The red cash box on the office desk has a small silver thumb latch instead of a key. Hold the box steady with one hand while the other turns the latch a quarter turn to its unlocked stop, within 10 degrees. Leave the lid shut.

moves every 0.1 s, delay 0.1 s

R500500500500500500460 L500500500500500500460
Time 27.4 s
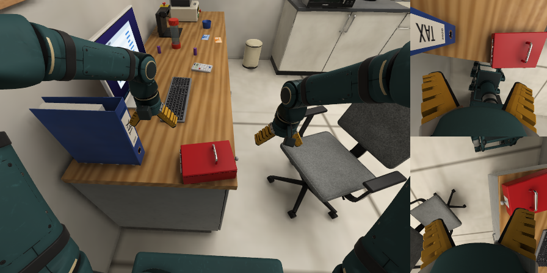C549 R560619348500600500400500504087e571521280 L460606357500600500600500496087e434520285

R499502501500501502460 L503503499501502501460
R498505502499504506460 L507507497502506503460
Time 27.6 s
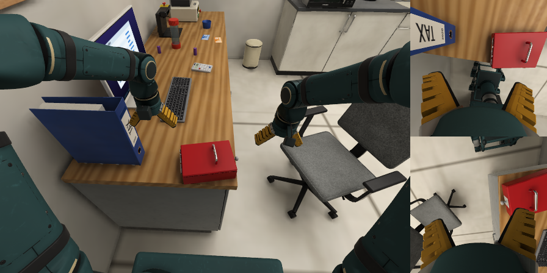C549 R560619348499600500400499505082e571521280 L460606356499600500600501495087e434520285

R497509504498507510460 L513513495504511505500
R497513506497509514460 L517517493506515506500
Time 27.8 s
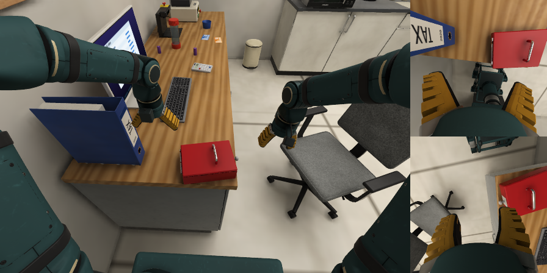C549 R559621349492600499401492510049e573522282 L463609355496600503599504487071e436520285

R495514506497510515500 L519519492507517507474
R495514506498511516500 L519520492507518507500
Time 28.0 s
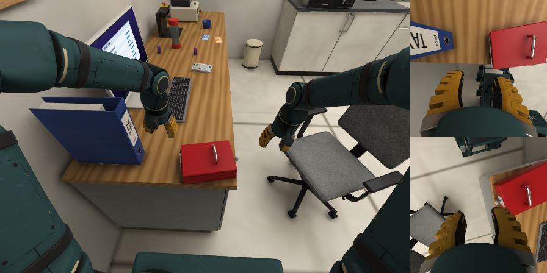C549 R558624350481598497403482517026e575525284 L466613354492599509596510475048e437520285

R495515506498511517500 L520520491507518507500
R496515507497511517500 L520520492507517507500
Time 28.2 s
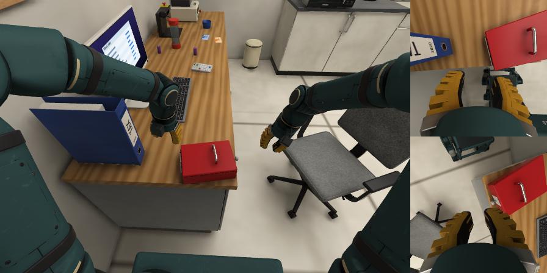C549 R557627351469595498408470526023e578528287 L471617352488598516591517463048e440520286

R495514507497510516500 L519519492506517507500
R495514507497511516500 L519521492506518507500
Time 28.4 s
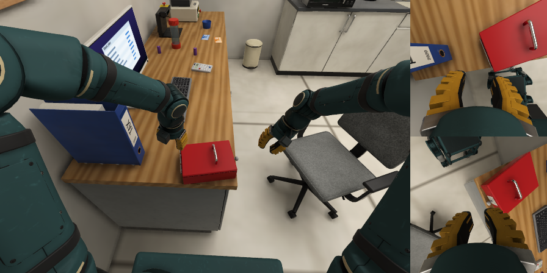C549 R556630353458591498414461534023e581531290 L475621350485596522585524452046e443520288

R495514506498511516500 L519520492507517507500
R495514506498511516500 L520520491507517507500
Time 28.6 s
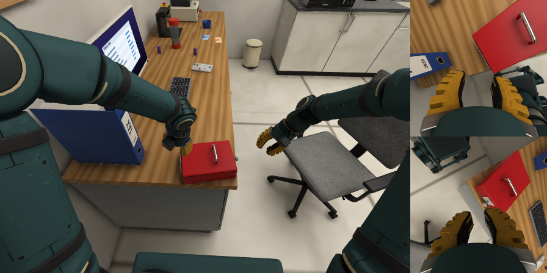C549 R555633354448585500422452541023e585535292 L479626349483594528577530444046e448520289

R495515506498511516500 L520519491507517507500
R495515506497511516500 L519519492507517507500
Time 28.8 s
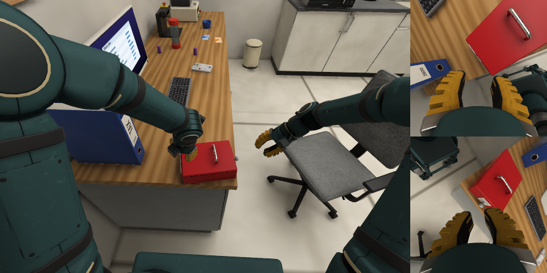C549 R554636356438578504432444548023e589539294 L483630347483592535567537436046e453521291

R496514506497510516500 L519520492507517508500
R496514507498510516500 L520520492507517508500
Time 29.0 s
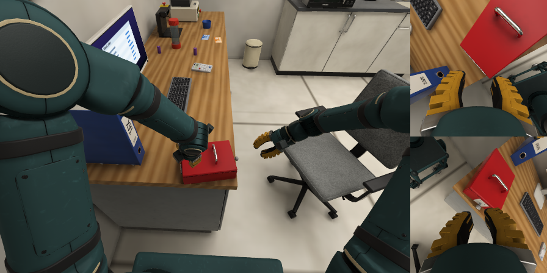C549 R553639357430571507443438554023e593544296 L487634345482589542556544430046e459522293

R496514507498511516500 L520520492506518507500
R495514506497511516500 L519520492506518507500
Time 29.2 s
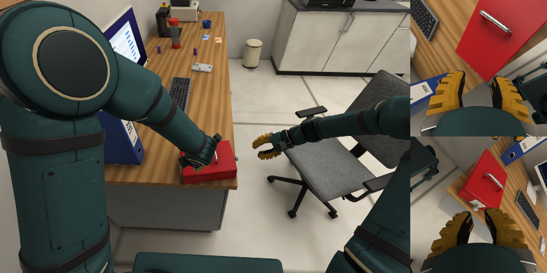C549 R552642359423562512455433559023e597549297 L492638343483586548544550426046e465524295

R494514506497511517500 L519520492507518507500
R495515507498511516500 L520519492507517507500
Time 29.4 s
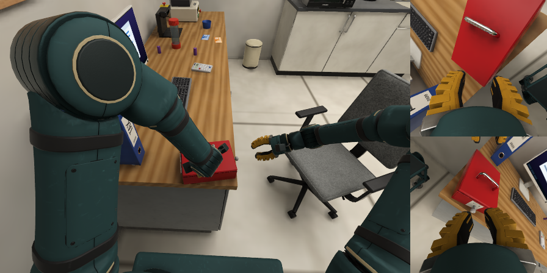C549 R550645360417553517468430564023e601555298 L496643342486583555531556423046e471526297

R497513506498510514500 L518517493506515506500
R497510505498508512500 L514514494505513505500
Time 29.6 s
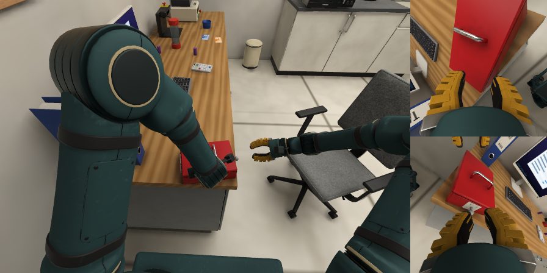C549 R550648361413544522481428567023e605561299 L500647340488579560520561423046e476529300

R497507503499506509500 L509510496504509504500
L505506498502505502500
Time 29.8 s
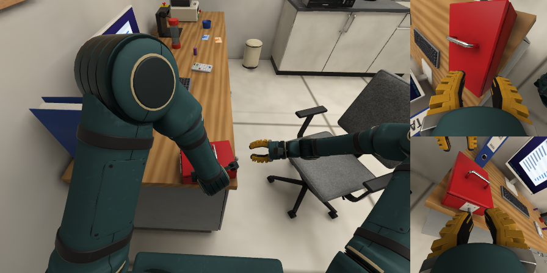C549 R549650362411538526489428569023e607565299 L502649339491577563512564424046e479532301

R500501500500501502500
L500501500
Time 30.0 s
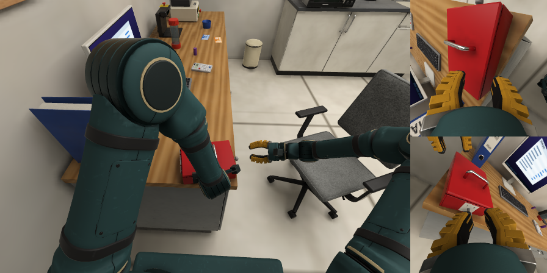C549 R549650362411537527491428569023e608566299 L502650339491577563510564424046e479532302

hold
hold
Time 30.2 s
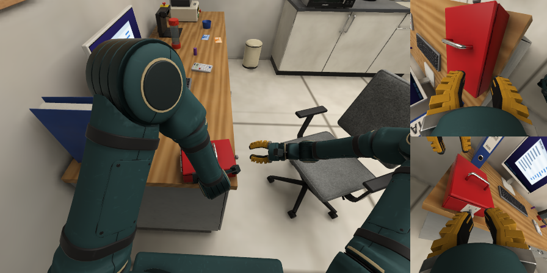C549 R549650362411536527491428569023e608566299 L503650339491577563511564424046e480532302

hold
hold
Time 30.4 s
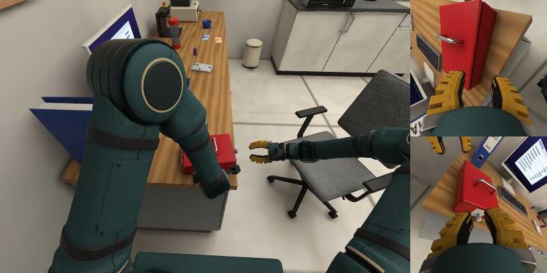C549 R549650362411536527491428569023e608566299 L503650339491577563511564424046e480532302

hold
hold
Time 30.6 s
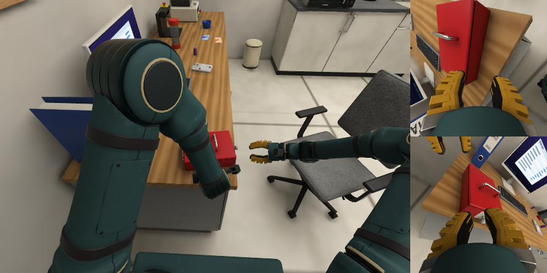C549 R549650362411536527491428569023e608566299 L503650339491577563511564424046e480532302

R501502513500502502500 L500500514500501500500
R502503526500505505500 L501500528
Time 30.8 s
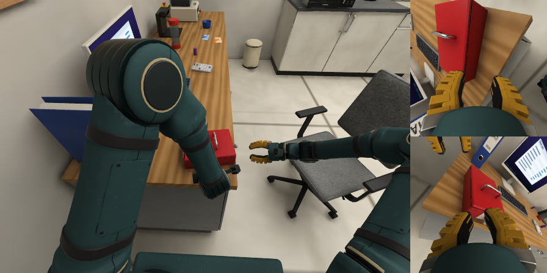C549 R549650364411535528493428569023e608567300 L503650341492577564510564424046e479533303

R502505533500506507500 L501501537500501500500
R502504531500506507500 L501500535
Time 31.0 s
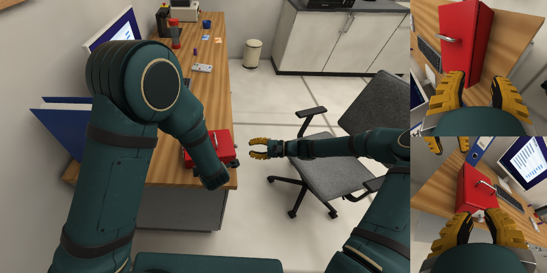C549 R550651371410531531499428569023e607572302 L503650349492577563510564424046e478534304

R502502521501504505500 L501499524
R501501510501503502500 L500500511
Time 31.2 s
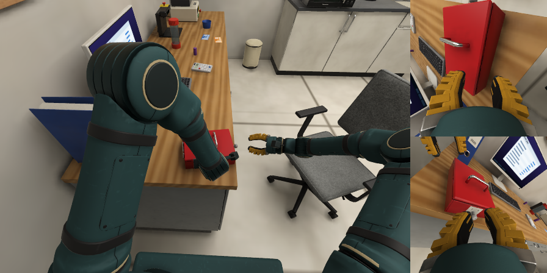C549 R550652376410527534504427569023e607576304 L503650355492577564509564424046e477535306

L500500504
hold
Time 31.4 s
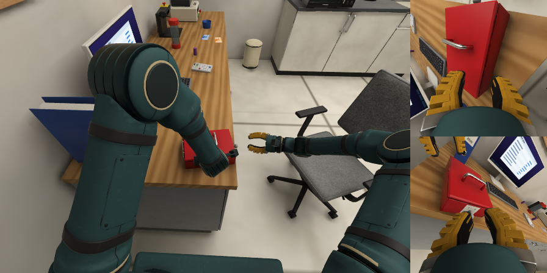C549 R550652377410527536505427568023e607577304 L503650356492577564509564424046e477535306

R500500500
hold
R500501501 L500501500
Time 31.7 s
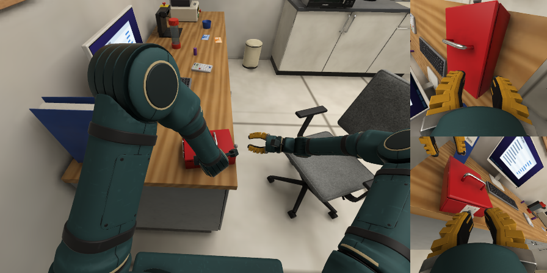C549 R550652377411527536506427568023e607577304 L503650356492577564509564424046e477535306

R496509504 L500506505
R490518508 L500512510500501500500
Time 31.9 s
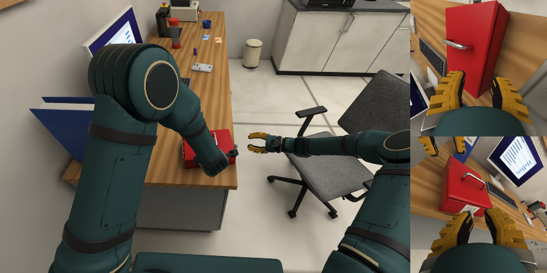C549 R550653378411527536505427568023e607578305 L503651357492577564509564424046e477536307

R486524510501500501500 L500517512
R485524509 L499518511
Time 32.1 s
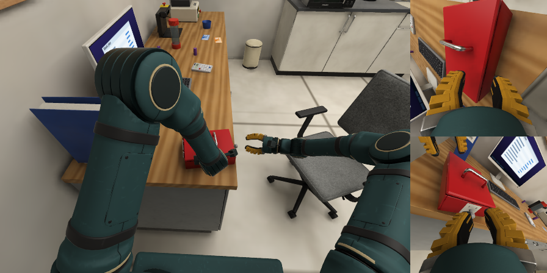C549 R547658380410526536506427568023e606583307 L503654359493577564509564424046e478539309

R485520507 L499516510
R484516506 L499515509
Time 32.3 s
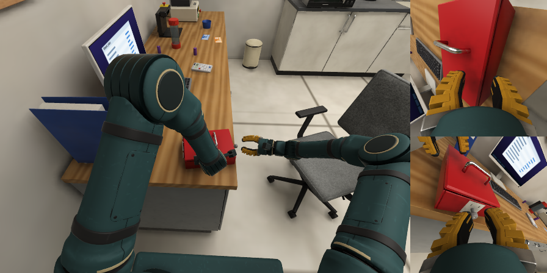C549 R543663381410526536506427568023e604588310 L503658361493577564509564424046e478543312

R486513506 L499513508
R488510505 L499509507
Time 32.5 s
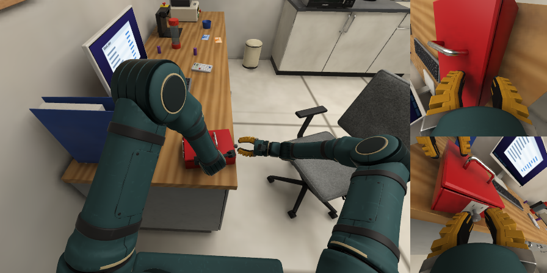C549 R540666382410526536506427568023e603591311 L502661363493577564509564424046e479545314

R490506504 L500506505
R493503503 L499505503
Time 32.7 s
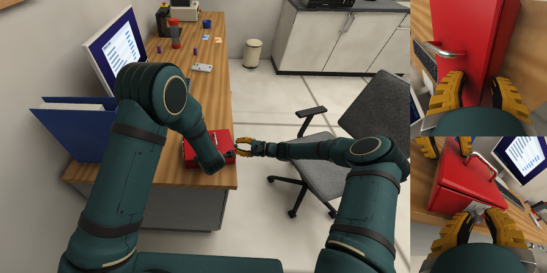C549 R538667383410526536506427568023e601592312 L502662364493577564509564424046e479547315

R496502502 L499504502
hold
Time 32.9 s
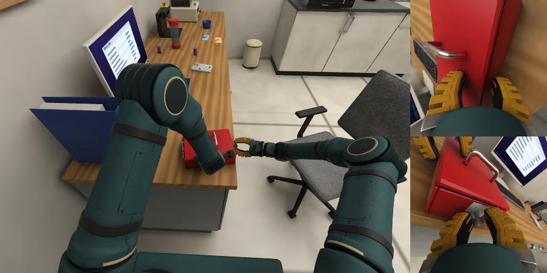C549 R537668384410526536506426567023e601593313 L502662365493576564509565424046e479547316

R499501501
L500504501
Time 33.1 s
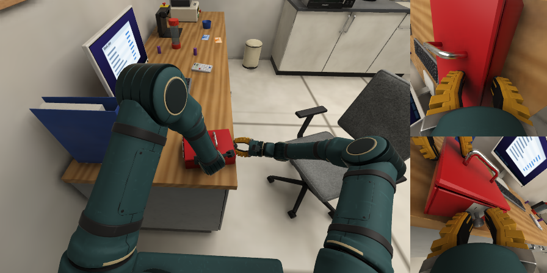C549 R537668384410526536506426568023e601593313 L502662365493576565509565424046e479547316

hold
hold
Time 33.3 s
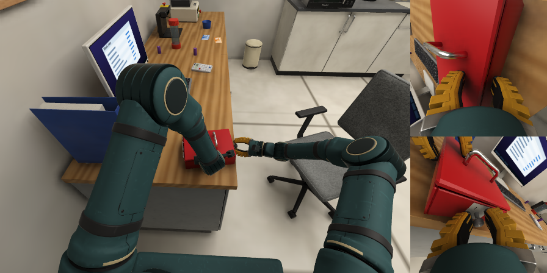C549 R537668384410526536506426568023e601593313 L502662365493576565509565425046e479547316

hold
R500501501501500500489 L500504501499500500491
hold
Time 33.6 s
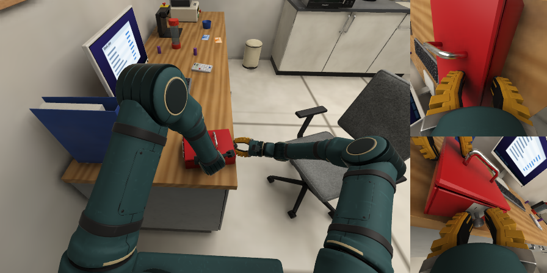C549 R537668384410526536506426567023e601593313 L502662365493576565509565425046e479547316

hold
hold
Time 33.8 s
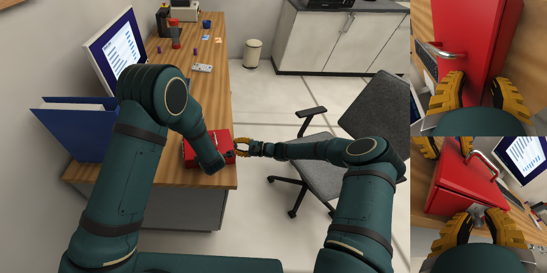C549 R537668384410525536506426567023e601593313 L503662365493576565509565425046e479547316

hold
hold
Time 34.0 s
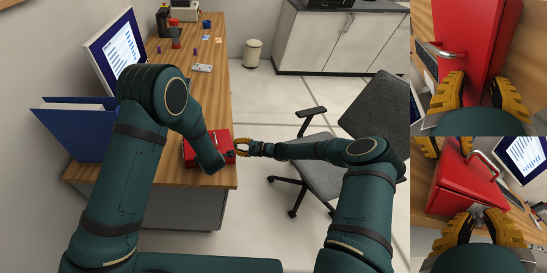C549 R537668384410526536506426567019e601593313 L503662365493576565509565425044e479547316

R499500501499500500500
R499500502494500499494 L499505501498500500495
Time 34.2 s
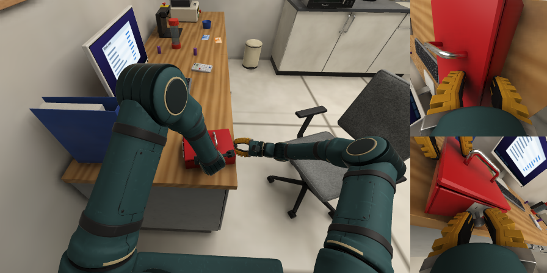C549 R537668384410526536506426567019e601593313 L503662365492576565509565425044e479547316

R498500502489500499500
R498500502485500499500
